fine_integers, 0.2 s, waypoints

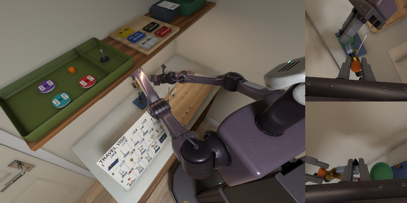R 734 163 217, 64 68 -35, 29 -64 -71, 12. L 702 224 267, -2 -19 -98, -99 12 0, 22. Base. Camera 15 390 988, 55 -20 -81, -41 -91 -5
73447,16278,21666,-20579,481,-9502,1235,70236,22387,26659,19852,-22314,1953,2239,0,0,0

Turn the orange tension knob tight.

73466,16190,21663,-20547,556,-9422,22,70139,22424,26663,15069,-25454,1522,3339,-4,10,-10
